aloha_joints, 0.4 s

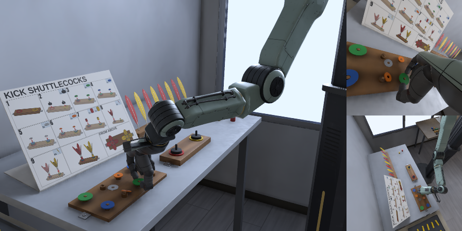R joints -95 27 62 -37 -94 96, 156 574 854, 0 0 -100, 100 -4 0, 19, tips 22 29 129, 23 82 131, 8 52 89, -13 48 79. Torso joints 752. Base. Camera -632 946 1344, 81 -49 -31, -52 -85 1
[-1.655, 0.479, 1.088, -0.641, -1.644, 1.673, 0.16, 0.022, 0.029, 0.129, 0.023, 0.082, 0.131, 0.008, 0.052, 0.089, -0.013, 0.048, 0.079, 0.752, 0.000, 0.000, 0.000]

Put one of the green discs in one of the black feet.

[-1.653, 0.469, 1.142, -0.643, -1.679, 1.646, 0.13, 0.023, 0.031, 0.128, 0.024, 0.079, 0.130, 0.008, 0.052, 0.085, -0.013, 0.048, 0.076, 0.752, 0.000, 0.000, 0.000]
